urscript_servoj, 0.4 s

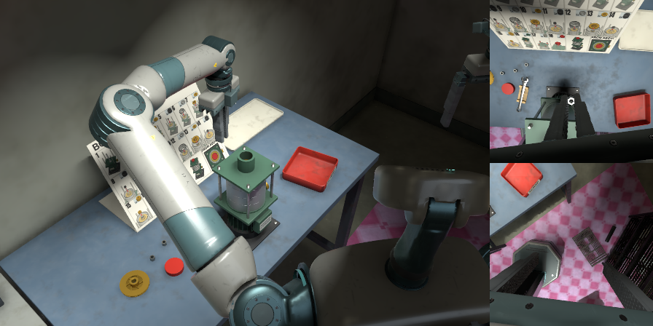R joints 147 55 -114 108 -53 104 -130, 455 -345 418, 1 0 -100, 0 -100 0, 128. L joints 127 33 -124 88 -58 81 95, 646 246 274, 0 -1 -100, 80 -61 0, 12. Torso joints 619. Base. Camera -313 318 1088, 71 -10 -69, -14 -99 0
servoj([2.5710, 0.9665, -1.9852, 1.8791, -0.9323, 1.8200, -2.2641]) # right
rq_move(0) # right
servoj([2.2239, 0.5838, -2.1708, 1.5279, -1.0192, 1.4169, 1.6557]) # left
rq_move(231) # left
set_torso([0.619])
set_base([0.000, 0.000, 0.0000])

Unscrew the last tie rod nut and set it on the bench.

servoj([2.5714, 0.9657, -1.9851, 1.8775, -0.9314, 1.8215, -2.2646]) # right
servoj([2.0989, 0.7830, -2.1939, 1.6748, -1.2248, 1.3067, 1.4867]) # left
rq_move(255) # left
set_base([0.000, 0.000, -0.0001])
